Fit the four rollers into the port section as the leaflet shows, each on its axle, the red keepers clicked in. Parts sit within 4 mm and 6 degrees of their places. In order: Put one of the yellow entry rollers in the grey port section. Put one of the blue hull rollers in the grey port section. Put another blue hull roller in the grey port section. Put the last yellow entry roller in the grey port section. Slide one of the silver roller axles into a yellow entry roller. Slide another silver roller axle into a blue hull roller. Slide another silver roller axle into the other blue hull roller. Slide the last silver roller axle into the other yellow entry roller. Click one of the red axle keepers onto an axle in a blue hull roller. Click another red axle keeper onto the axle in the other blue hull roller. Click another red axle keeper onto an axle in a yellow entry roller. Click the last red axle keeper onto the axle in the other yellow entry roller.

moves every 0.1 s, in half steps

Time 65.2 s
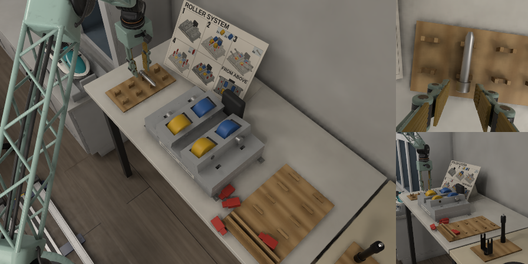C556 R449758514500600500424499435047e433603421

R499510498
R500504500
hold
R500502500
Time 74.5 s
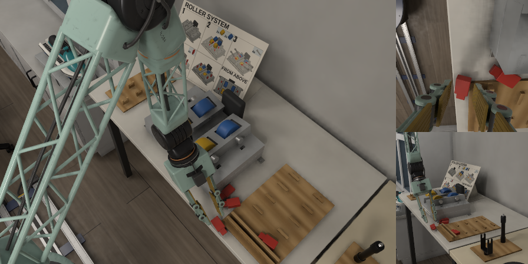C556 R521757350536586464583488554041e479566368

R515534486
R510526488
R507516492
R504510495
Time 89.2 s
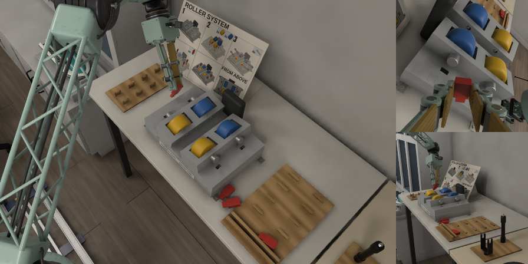C556 R490733471528571435446456428029e443615425

R552494491511520425500
R543506491514516432500
R534518492515512441500
R520518494513506460500
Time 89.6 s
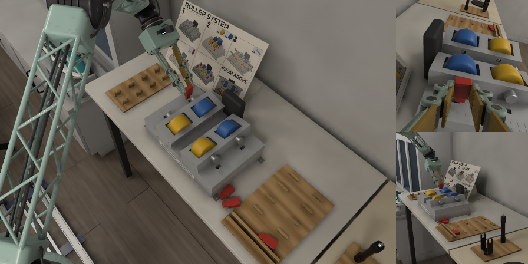C556 R498734469548561436425490434029e438616427

R507512496509502478500
R502504499504500491500
R500502500501500497500
hold
hold
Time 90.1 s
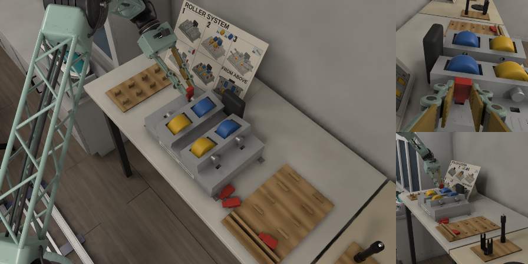C556 R499735469554558438424500435029e436617428

R500504500
R501508502
R501512502
R500516500
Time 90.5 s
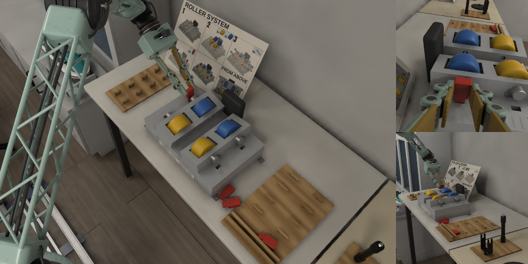C556 R499737469553557438424500435029e436618428

R500520500
R500522500
R500524500501500502500
R498522501
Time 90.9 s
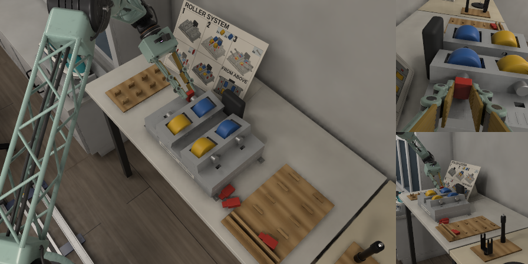C556 R499742469553557438424500435029e437621430

R499518503502500504500
R498516501
hold
R499518503
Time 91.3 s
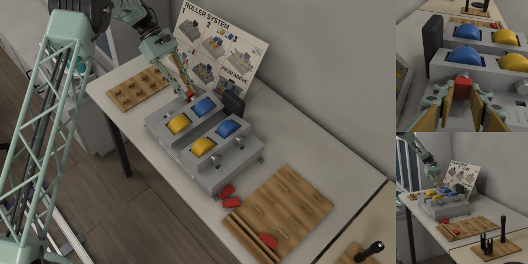C556 R499742469553557437424500435029e437622430

hold
hold
R500510500
R500504500501500502500
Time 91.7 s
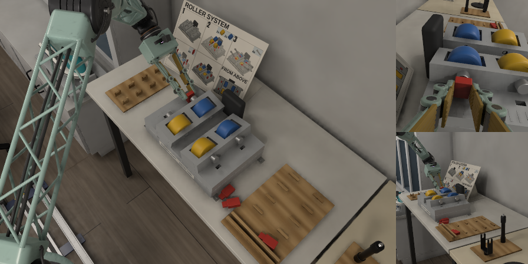C556 R499743469553557437424499435029e437622430

R500500500
R500498500500500500500
hold
hold
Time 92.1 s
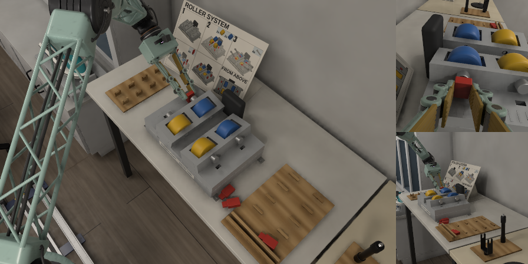C556 R499743469553557437424500435029e437622430

hold
R500500500500500500517
hold
hold
R500502500
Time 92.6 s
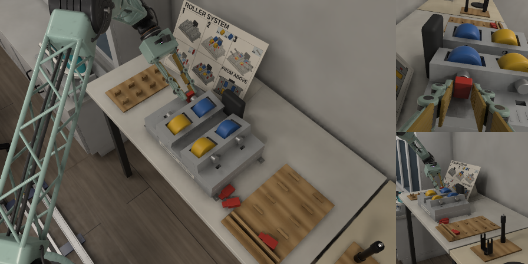C556 R499743469553557437424500435042e437622430

hold
hold
hold
hold
R496490505
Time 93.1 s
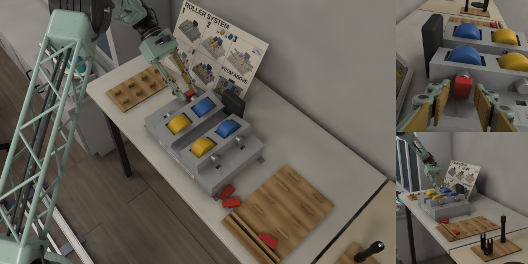C556 R500743469553557437424500435046e437622430

R491478509499500503500
R489452510495500512500
R495428503490500523496
R510414479488500538500
